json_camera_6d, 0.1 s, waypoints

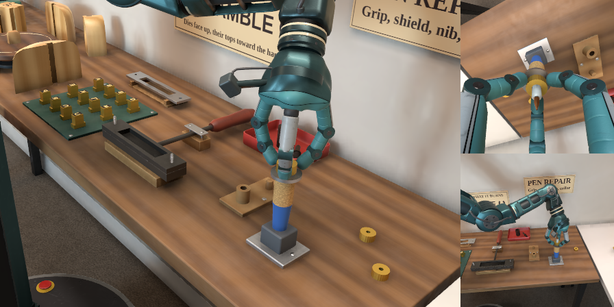R 79 11 730, -5 87 48, 20 -47 86, 30, tips 0 -24 151, 20 11 152, -20 11 152. Base. Camera 507, 5 -88 -48
{"arm": {"position": [0.079, 0.011, 0.730], "rotation": [-0.978, -0.143, 0.153, 0.203, -0.466, 0.861], "gripper": 0.030, "thumb": [0.000, -0.024, 0.151], "index": [0.020, 0.011, 0.152], "middle": [-0.020, 0.011, 0.152]}, "base": [0.000, 0.000, 0.000]}

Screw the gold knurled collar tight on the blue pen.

{"arm": {"position": [0.079, 0.011, 0.729], "rotation": [-0.997, -0.019, -0.075, -0.056, -0.486, 0.872], "gripper": 0.032, "thumb": [0.000, -0.025, 0.152], "index": [0.022, 0.012, 0.152], "middle": [-0.020, 0.012, 0.152]}, "base": [0.000, 0.000, 0.000]}
